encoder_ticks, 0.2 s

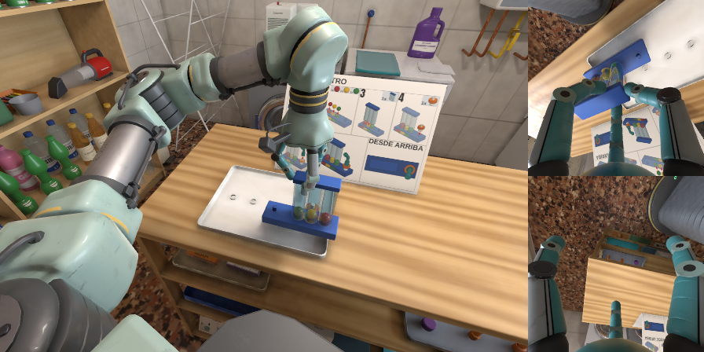R joints -14 120 22 100 -96 109 74, 390 -460 249, 0 0 -100, 0 100 0, 142, tips 0 -82 147, 71 41 147, -71 41 147. L joints 94 40 -71 109 -131 136 123, 456 186 185, 1 -4 -100, -23 97 -4, 30, tips 0 21 145, 21 -12 145, -21 -11 145. Torso joints 320. Base. Head 33 41. Camera 96 46 513, 64 41 -65, 54 -84 0
1885,3412,2296,3185,959,3288,2894,142,0,-82,147,71,41,147,-71,41,147,3119,2507,1241,3284,560,3597,3446,30,0,21,145,21,-12,145,-21,-11,145,320,0,0,2048,2420,2510

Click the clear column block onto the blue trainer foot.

1883,3412,2296,3184,959,3288,2894,142,0,-82,147,71,41,147,-71,41,147,3150,2415,1211,3192,564,3582,3380,15,0,0,134,-8,4,127,10,6,126,320,0,0,2048,2418,2510
